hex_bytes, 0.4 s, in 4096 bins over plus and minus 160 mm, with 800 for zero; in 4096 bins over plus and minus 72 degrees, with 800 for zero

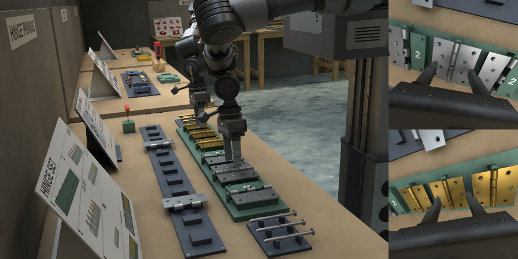R -3 451 1451, 4 98 -17, -22 18 96, 59. L 85 448 1079, 3 99 -16, -23 16 96, 72. Base. Camera 514, -2 31 95, 100 6 0

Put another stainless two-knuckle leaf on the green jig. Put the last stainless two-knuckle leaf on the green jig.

BFB73D80C7A98057F7512BC05148677BE80B800508800800800
